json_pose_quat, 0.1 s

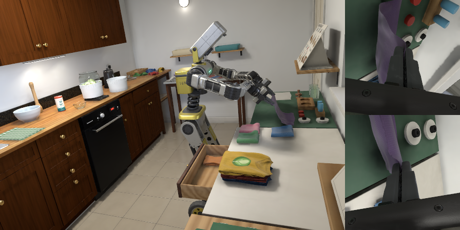R 517 -47 949, 73 17 -66, 68 -4 73, 2. L 530 169 948, 68 -33 -65, 68 -4 73, 2. Base. Camera 478 -1814 1501, -34 89 -31, 94 31 -14
{"right": {"position": [0.517, -0.047, 0.949], "rotation": [0.222, 0.633, 0.656, 0.345], "gripper": 0.002}, "left": {"position": [0.530, 0.169, 0.948], "rotation": [0.382, 0.700, 0.578, 0.173], "gripper": 0.002}, "base": [0.000, 0.000, 0.000]}

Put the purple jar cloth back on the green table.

{"right": {"position": [0.516, -0.049, 0.949], "rotation": [0.223, 0.635, 0.655, 0.342], "gripper": 0.000}, "left": {"position": [0.530, 0.171, 0.949], "rotation": [0.380, 0.699, 0.580, 0.175], "gripper": 0.000}}
